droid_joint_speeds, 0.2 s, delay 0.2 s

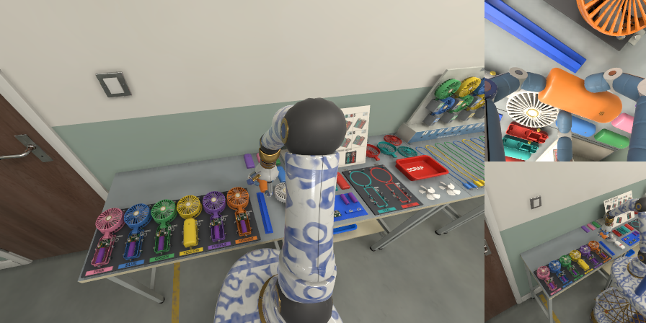R joints 7 25 0 115 -1 39 -7, 470 -59 79, 2 -2 -100, 100 0 2, 48, tips 0 -32 134, 28 15 133, -28 15 133. Torso joints 504. Base. Camera 19 135 730, 68 -14 -72, -20 -98 0

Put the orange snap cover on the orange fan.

[-0.27, -0.43, 0.05, 0.70, -0.03, -0.27, 0.34, 0.77, 0.000, 0.000, 0.000, 0.000, 0.000, 0.000, 0.000, 0.000, 0.000, 0.000, 0.000, 0.000, 0.00]
